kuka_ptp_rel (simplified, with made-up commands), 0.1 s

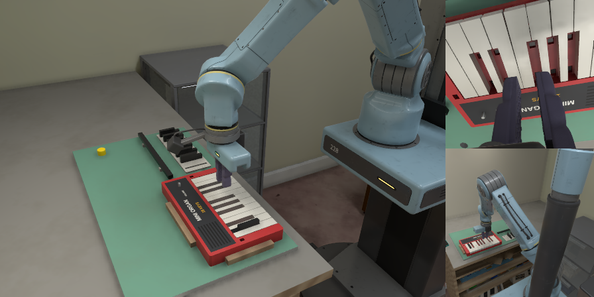R joints -26 43 -31 105 21 48 141, 564 39 78, 0 2 -100, -2 100 2, 14. Torso joints 524. Base. Camera 855 626 514, -39 -78 -49, -90 44 0

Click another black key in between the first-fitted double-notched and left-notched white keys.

PTP_REL {A1 2.66, A2 -0.07, A3 0.01, A4 -0.08, A5 -0.20, A6 0.18, A7 -2.56}
